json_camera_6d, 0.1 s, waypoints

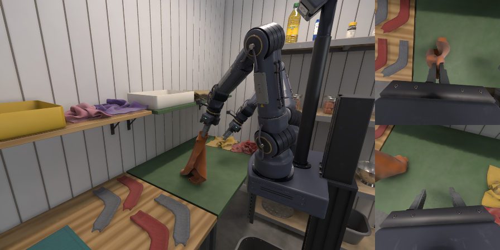R 252 79 1205, -57 76 31, 18 -26 95, 59. L 86 47 921, -28 86 44, 58 -22 79, 6. Base. Camera 585, 1 -96 -27
{"right": {"position": [0.252, 0.079, 1.205], "rotation": [-0.804, -0.594, -0.011, 0.177, -0.258, 0.950], "gripper": 0.059}, "left": {"position": [0.086, 0.047, 0.921], "rotation": [-0.768, -0.471, 0.435, 0.578, -0.215, 0.787], "gripper": 0.006}, "base": [0.000, 0.000, 0.000]}

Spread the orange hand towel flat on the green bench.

{"right": {"position": [0.250, 0.077, 1.201], "rotation": [-0.822, -0.568, -0.034, 0.130, -0.245, 0.961], "gripper": 0.059}, "left": {"position": [0.086, -0.001, 0.911], "rotation": [-0.768, -0.471, 0.433, 0.577, -0.215, 0.788], "gripper": 0.006}, "base": [0.000, 0.001, 0.000]}
